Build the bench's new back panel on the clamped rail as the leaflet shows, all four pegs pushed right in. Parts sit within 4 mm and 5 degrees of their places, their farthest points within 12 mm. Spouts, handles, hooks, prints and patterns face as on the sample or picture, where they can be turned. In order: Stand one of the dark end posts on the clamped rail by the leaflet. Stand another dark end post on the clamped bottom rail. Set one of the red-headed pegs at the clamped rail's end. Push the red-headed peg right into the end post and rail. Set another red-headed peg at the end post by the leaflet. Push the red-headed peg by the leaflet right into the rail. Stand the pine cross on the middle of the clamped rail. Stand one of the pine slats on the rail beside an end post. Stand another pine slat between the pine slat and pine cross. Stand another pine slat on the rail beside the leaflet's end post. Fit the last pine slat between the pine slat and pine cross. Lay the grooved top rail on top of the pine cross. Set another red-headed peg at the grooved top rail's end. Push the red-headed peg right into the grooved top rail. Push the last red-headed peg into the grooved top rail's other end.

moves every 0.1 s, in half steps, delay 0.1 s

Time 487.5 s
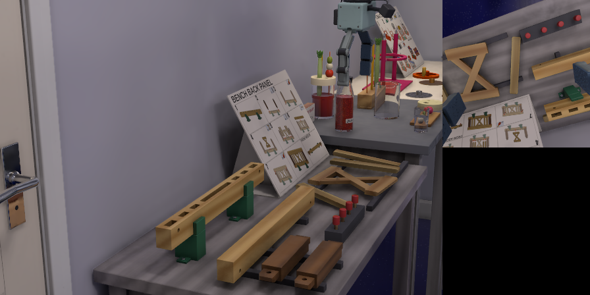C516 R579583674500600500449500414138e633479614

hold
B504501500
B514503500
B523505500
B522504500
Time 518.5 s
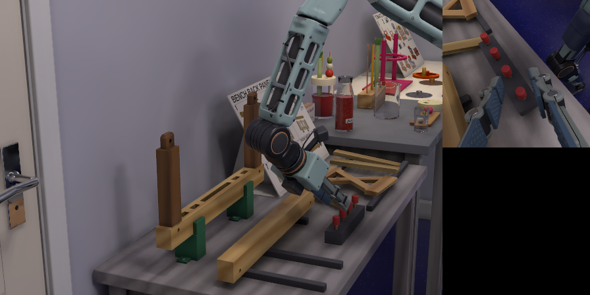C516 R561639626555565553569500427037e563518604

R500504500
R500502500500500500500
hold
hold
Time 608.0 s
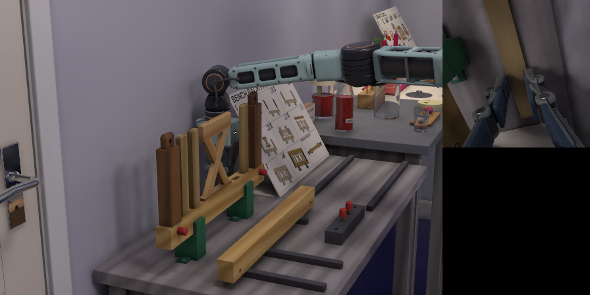C516 R498654692499600500411499546030e582573669

R500492500
R500498500
hold
hold
hold
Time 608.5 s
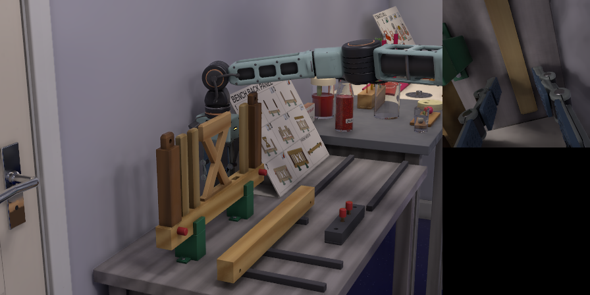C516 R498652692499600501411499546047e583572669

Re496486499
Re494472497
Re493464496
hold
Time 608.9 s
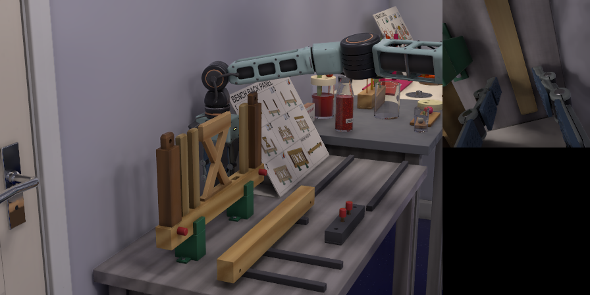C516 R498652692499600501411499546047e582569669

hold
hold
hold
Re472430471
Re466418463
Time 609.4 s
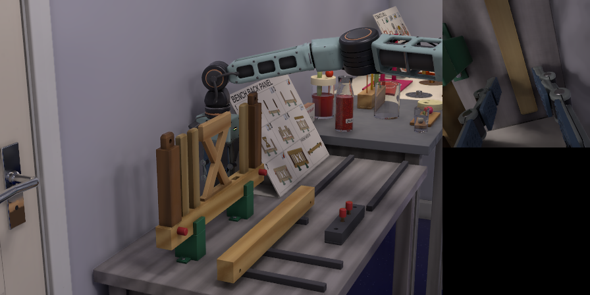C516 R498652692499600501411499546047e581566668

hold
hold
hold
hold
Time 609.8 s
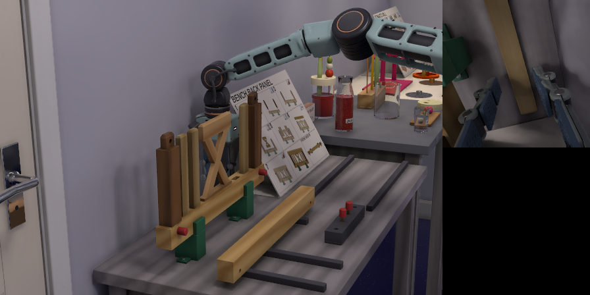C516 R498652692499600501411499546047e577556663

hold
R500508500
R499514501
R496522502500498500500
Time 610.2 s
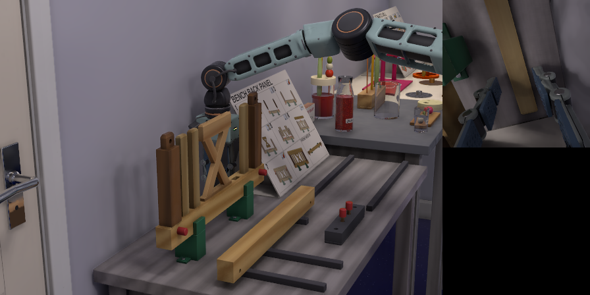C516 R498652692499600501411499546047e577556664

R496528502
R497526500
R500516500499500501460
R500508500499500501460
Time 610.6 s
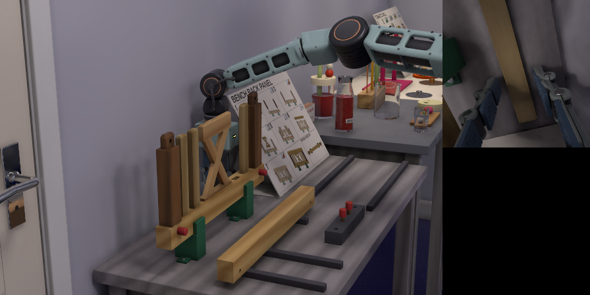C516 R497658692499600501411499545047e576561663

R500504500500500500460
R499502499500500500462
R500500500
hold
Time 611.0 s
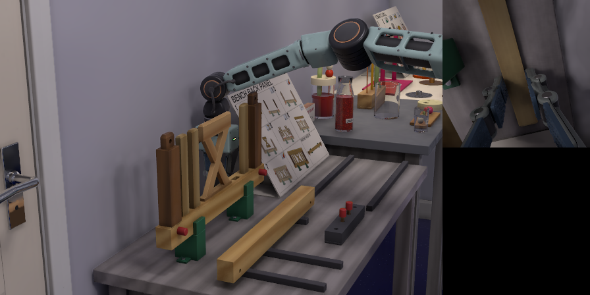C516 R497659692499600500411499545027e576561663

hold
hold
hold
R500488500
R500474500e499478499
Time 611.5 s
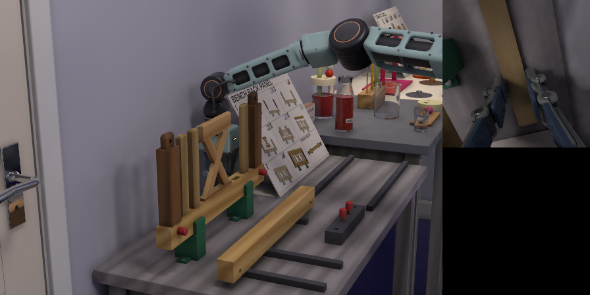C516 R497659692499600500411499545027e576561663

R500448500
R500426500
R501406501
R500394500
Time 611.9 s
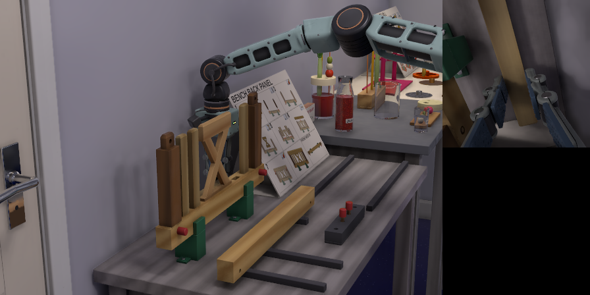C516 R497643692498600500411498545027e578550663

R500390500
R500392500
R500390500
R500392500
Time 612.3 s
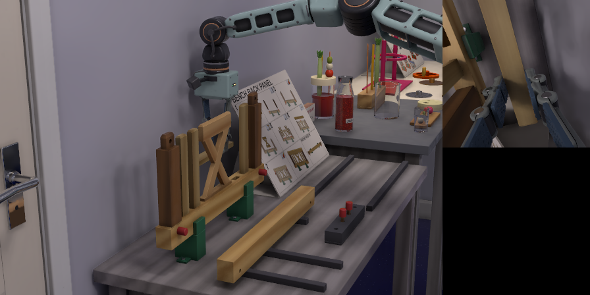C516 R497622692498600500411498545027e580542662

R503394500501498499500
R507398498504496498500
R517410497511494500500
R524422495517492499500
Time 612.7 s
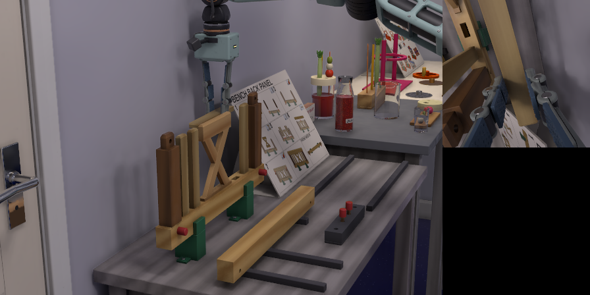C516 R498599692499600503410498543027e580533658

R534432493523488499500e549416483
R541442491527484500500e560408476
R545450490530482500500
R545456490530480500500
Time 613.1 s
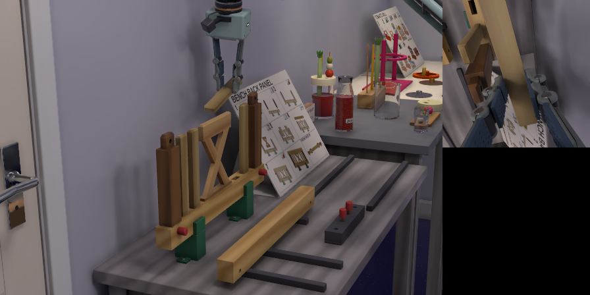C516 R506585690497598522406490533027e591514655

R540466486530480500500
R536474482531480502500
R530482479530480503500
R527488476528480505500
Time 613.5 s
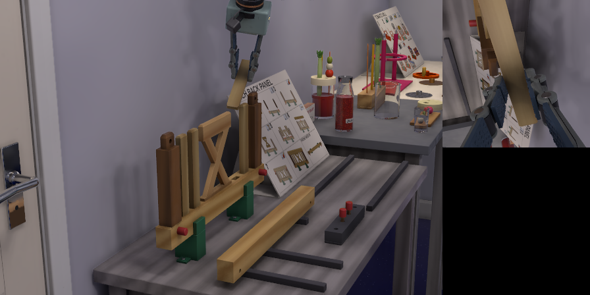C516 R515578687491589544403483515027e604498646

R522496474528480505500
R516502471528478505500
R512510470528478505500
R510516468530478506500
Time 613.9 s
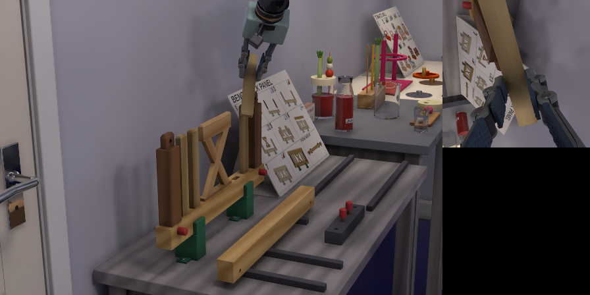C516 R519578681479577560403478495027e612488634

R506520464529478507500
R503524465529476507500
R502526466527476506500
R503526465527478506500
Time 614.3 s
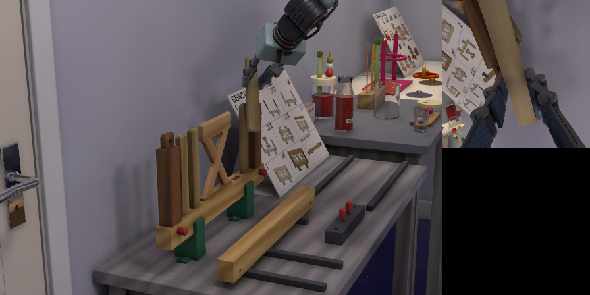C516 R521583674464561571407477473027e614484626

R502526466529478507500
R500524467529476507500
R496524472526474507500
R493522475526474507500e456536541
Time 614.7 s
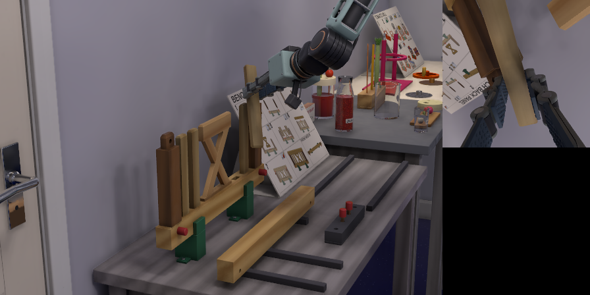C516 R521588666448543574415480452027e608487627

R492522479526474510500e451544547
R489522482526474510500
R487522488524472509500
R484520494523472510500
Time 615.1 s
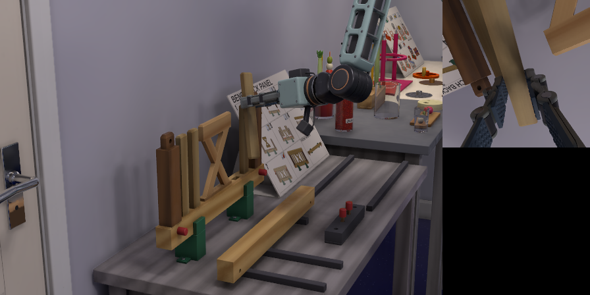C516 R519593662432526569427486433027e598495636

R481520496523472510500
R480522498522472509500
R482524502519474509500
R483526503516478509500
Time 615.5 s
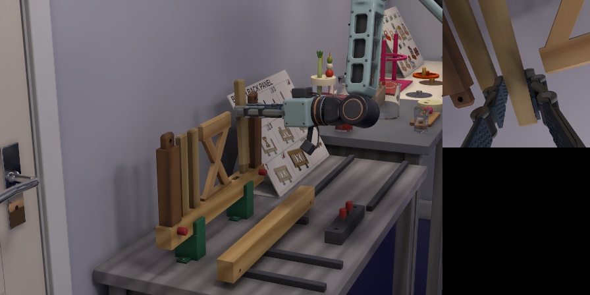C516 R515599662416508554445495416027e588510647

R486528503513482507500
R490526502510486504500
R494518500506492503500
R497510500501496501500
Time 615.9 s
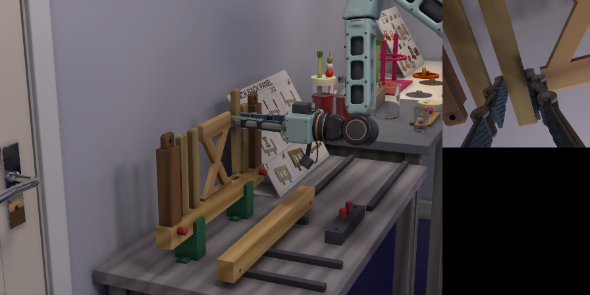C516 R513604662411501545455499411027e583519652

hold
R499502501
hold
hold
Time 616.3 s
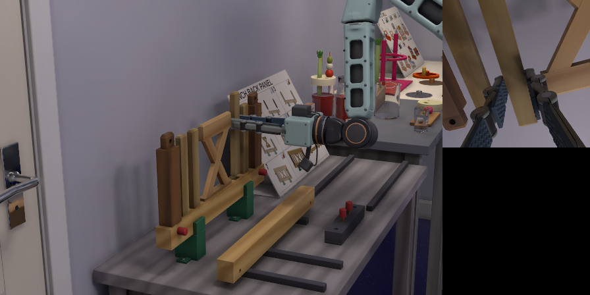C516 R512605662411501545455499411027e583520652

hold
R500500500501500501500
R501504501
R501508501
R501512501501498499500
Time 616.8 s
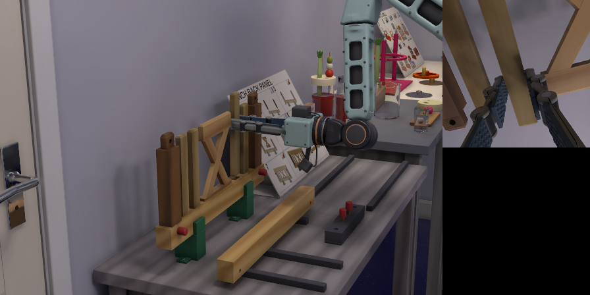C516 R512605662411500545455500411027e583521653

R500512500
R500510500500500500500
R500510500
R500512500
